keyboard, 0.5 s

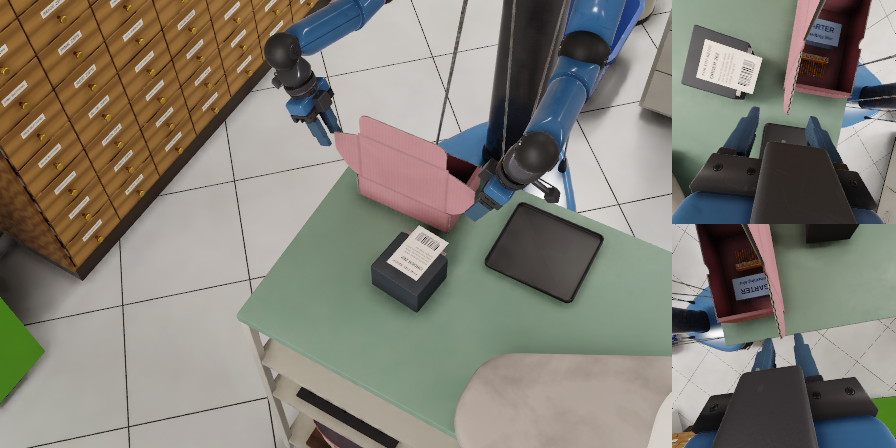R -110 1334 1159, 35 91 -21, -53 0 -85, 29. L 199 1333 965, -34 91 22, 53 0 85, 67. Base. Camera 2324, -6 82 57, 100 7 0

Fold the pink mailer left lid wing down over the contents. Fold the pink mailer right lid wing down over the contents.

R> d38 f3 s23 x3 L> a38 f2 w24 x41
